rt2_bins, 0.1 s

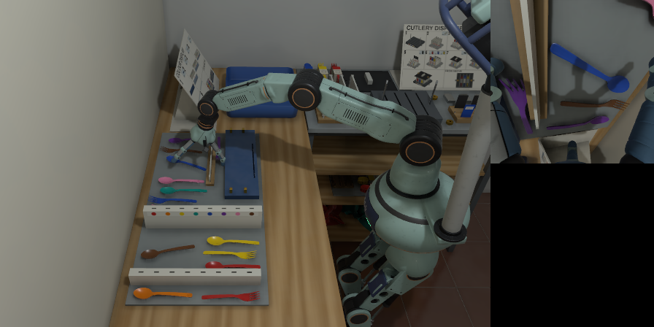R 692 -247 882, 23 -9 -97, 91 -33 25, 142, tips 0 -103 131, 96 55 129, -96 56 128. Base. Camera 530 1086 1973, -1 -76 -65, -100 0 2

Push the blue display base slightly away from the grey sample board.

0 125 127 128 128 128 128 0 128 127 128 128 128 128 128 128 128 128 128 128
